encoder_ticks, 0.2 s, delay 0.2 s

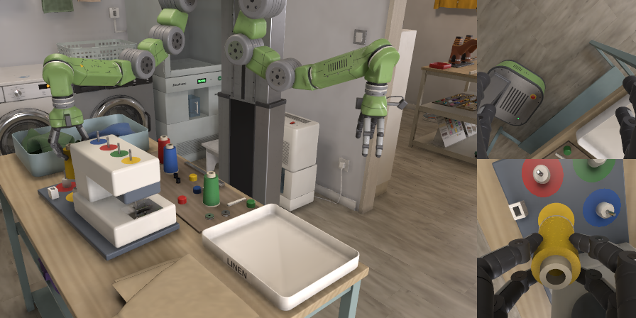R joints -10 27 29 45 135 126 -15, 615 -103 941, 0 0 -100, -94 34 0, 24, tips 19 -20 145, 18 20 145, -18 19 145, -18 -19 145. L joints 95 -22 78 57 119 149 -123, 47 587 997, 0 0 -100, 84 55 0, 126, tips 18 74 147, 18 -74 147, -18 -74 147, -18 74 147. Torso joints 797. Base. Camera 1152 1040 1422, -70 -60 -39, -66 75 1
1935,2356,2376,2562,3588,3486,1880,24,19,-20,145,18,20,145,-18,19,145,-18,-19,145,3130,1794,2937,2700,3402,3744,649,126,18,74,147,18,-74,147,-18,-74,147,-18,74,147,797,0,0,2048

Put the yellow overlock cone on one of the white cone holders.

1934,2368,2316,2559,3637,3403,1930,9,19,-9,141,18,5,140,-18,4,140,-18,-5,140,3131,1794,2936,2701,3402,3744,649,126,18,74,147,18,-74,147,-18,-74,147,-18,74,147,797,0,0,2048
